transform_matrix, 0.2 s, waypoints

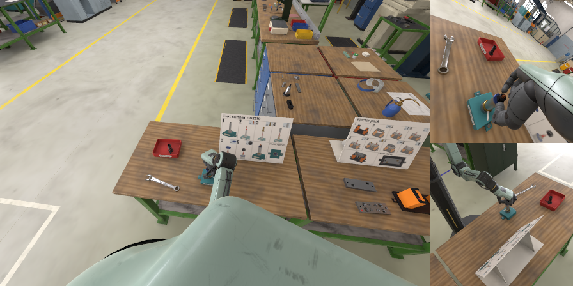R 306 -450 121, 0 0 -100, 86 -51 0, 15, tips 22 32 129, 23 81 130, 8 52 89, -13 49 80. Base. Head -62 52. Camera 65 -66 926, 29 -54 -79, -88 -47 0
matrix: 0.512 0.859 -0.003 0.306 0.859 -0.512 -0.004 -0.450 -0.005 0.000 -1.000 0.121; gripper: 0.015; thumb: 0.022 0.032 0.129; index: 0.023 0.081 0.130; middle: 0.008 0.052 0.089; ring: -0.013 0.049 0.080
base: 0.000 0.000 0.000
head: -1.083 0.906

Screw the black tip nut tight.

matrix: 0.206 0.979 -0.003 0.308 0.979 -0.206 0.004 -0.450 0.003 -0.004 -1.000 0.121; gripper: 0.014; thumb: 0.022 0.034 0.129; index: 0.023 0.079 0.131
head: -1.076 0.907
